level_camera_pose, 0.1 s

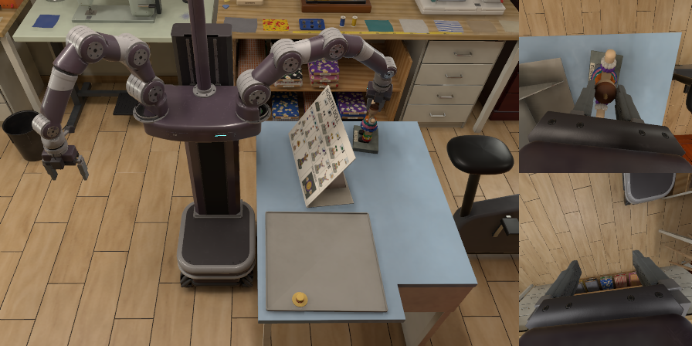R -625 1125 977, 0 100 0, 100 0 1, 94. L 494 1177 1416, 3 98 18, 98 1 -20, 38. Base. Camera 1374, 1 75 66, 100 -1 0
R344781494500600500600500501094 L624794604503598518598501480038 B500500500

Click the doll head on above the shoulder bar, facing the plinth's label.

L623796604503598518598501480029
